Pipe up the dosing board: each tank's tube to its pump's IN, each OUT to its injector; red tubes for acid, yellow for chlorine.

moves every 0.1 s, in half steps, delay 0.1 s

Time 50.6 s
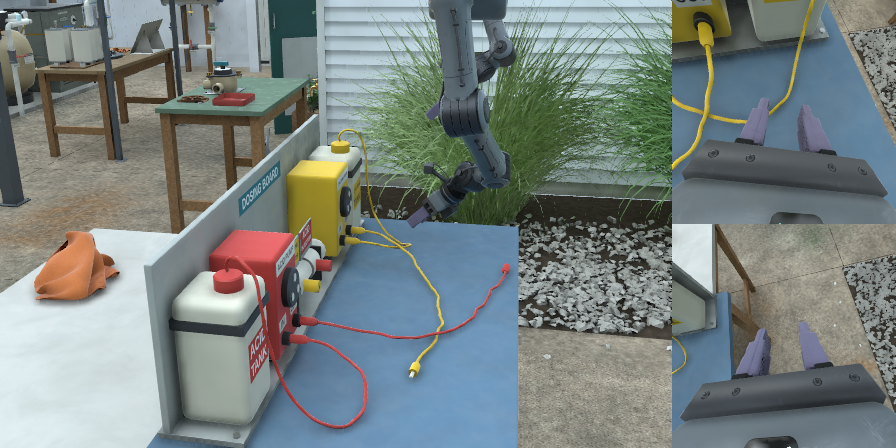C521 R573632842431570519527500596040e610522868 L555681732442569544564505577040e568587651

L608524514496536502500
L604520506498538500500
L594516494498538500500
L588512480498538500500
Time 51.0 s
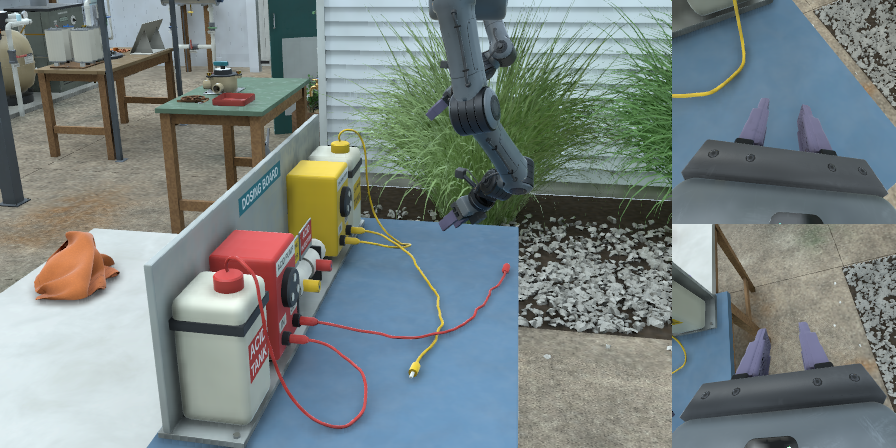C521 R573632842431570519527500596040e610522868 L578685734456570557583507555040e573587653

L583506468500538500500
L571500451500536498500
L559496437500536498500
L549490427500538498500
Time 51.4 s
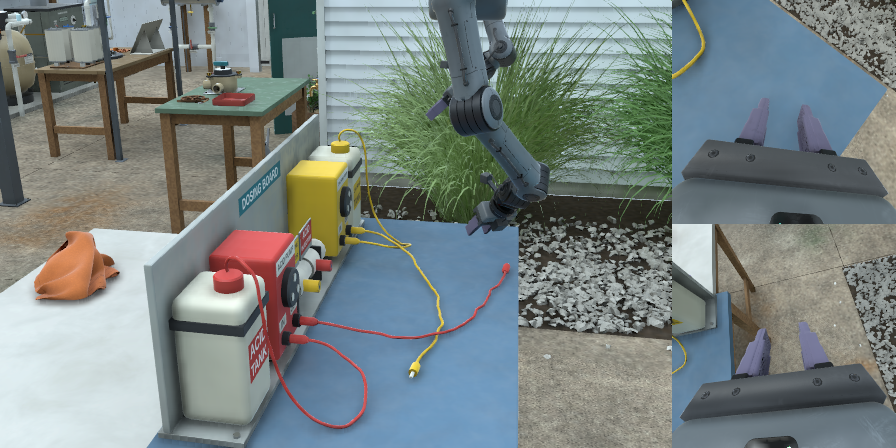C521 R573632842431570519527500596040e610522868 L595685724474570567595507530040e571585644

L538486417500538496500
L528484409502538494500
L520484404502538494500e427476441
L512484404500536494500e427472449
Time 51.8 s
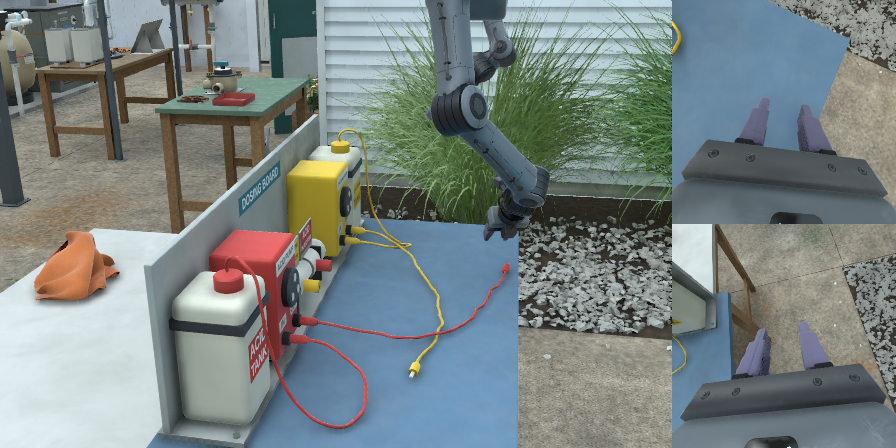C521 R573632842431570519527500596040e610522868 L602681701499570571600503498040e557581630

L504492412500536496500
L501502424500538496500
L501514444500534496500
L501528466500526498500
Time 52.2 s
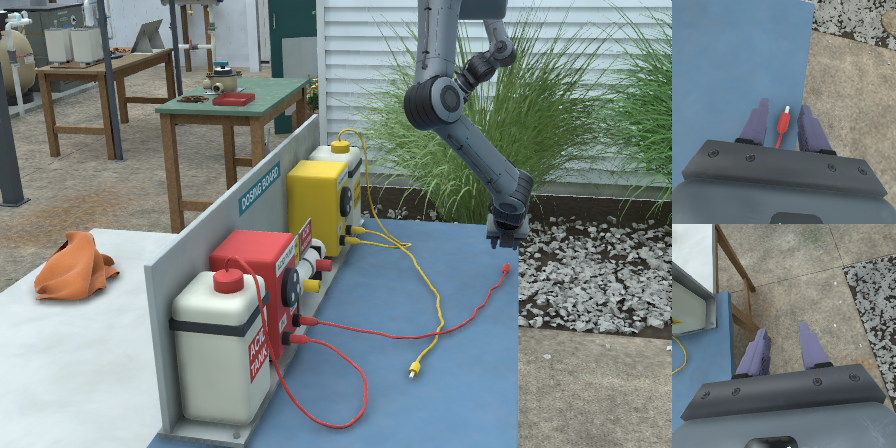C521 R573632842431570519527500596040e610522868 L602682687518570569597501474040e544576624

L502528484500518500500
L500516496
hold
hold
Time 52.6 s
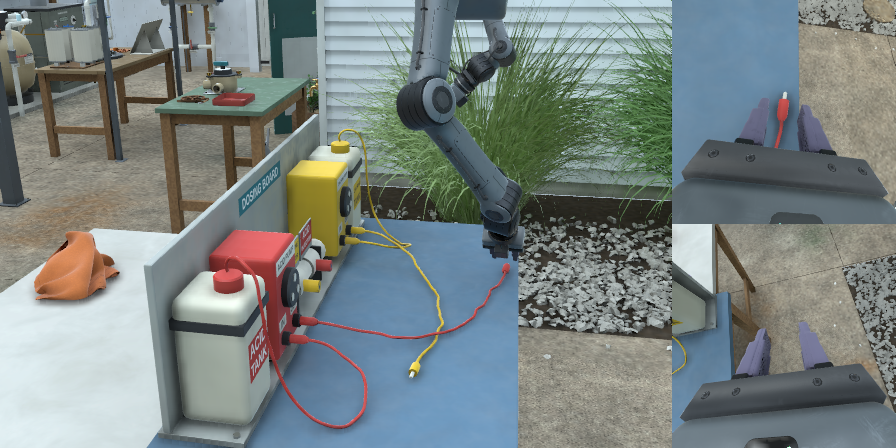C521 R573632842431570519527500596040e610522868 L602686684523570567594501467040e543577626

hold
L508522518500500500488
L513546530
L513548528
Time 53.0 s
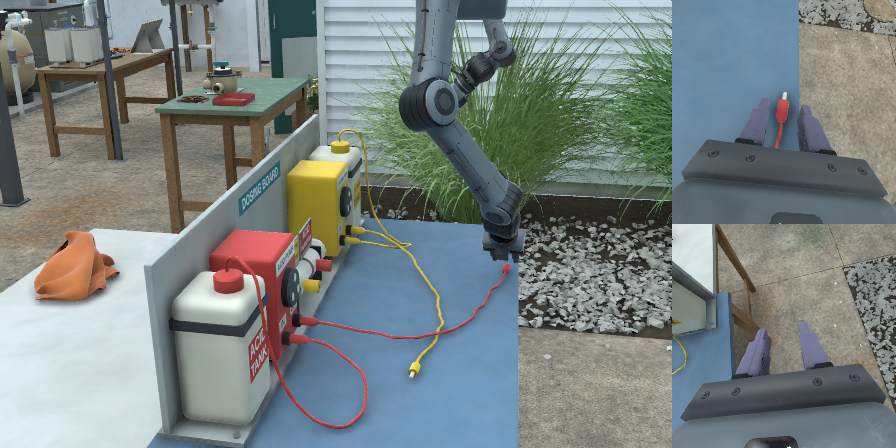C521 R573632842431570519527500596040e610522868 L604691688523570568594501467040e546580630

L506540512
L500524502
hold
hold
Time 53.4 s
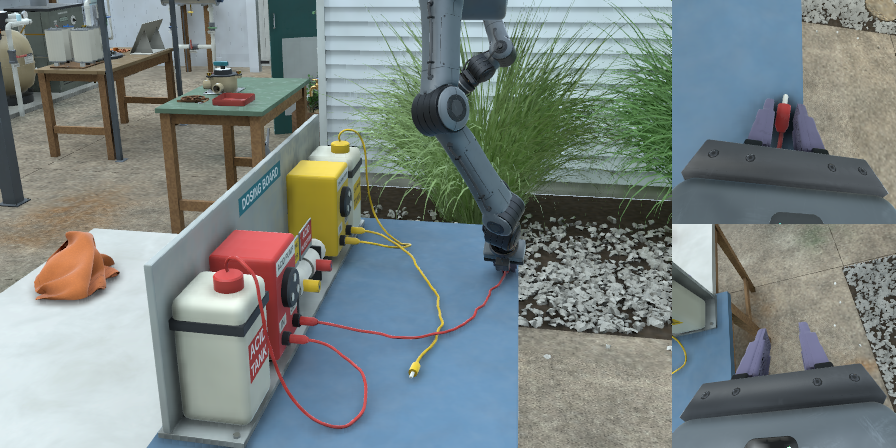C521 R573632842431570519527500596040e610522868 L605696690523570568594501467028e551582634

L500500498498502500472
hold
L500500500500500500500
hold
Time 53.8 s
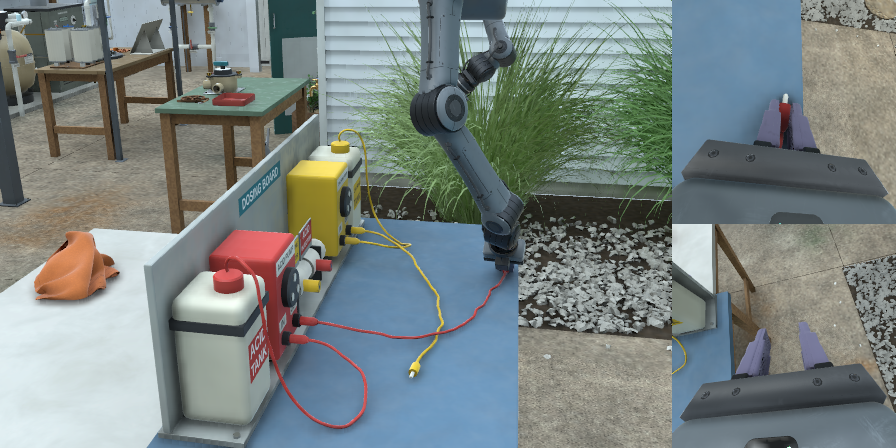C521 R573632842431570519527500596040e610522868 L605696690524570567594500466015e550582634

hold
hold
L488474498500488500500
L476452496500476500500
L464452489500468500500
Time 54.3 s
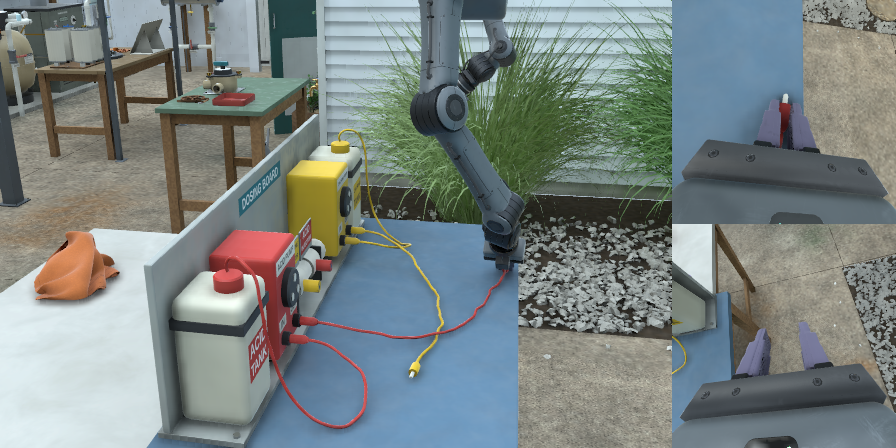C521 R573632842431570519527500596040e610522868 L602691689518571569597500475015e549580629

L454460489502464500500
L446466485502462500500
L438470479500462500500
L428474479500462500500
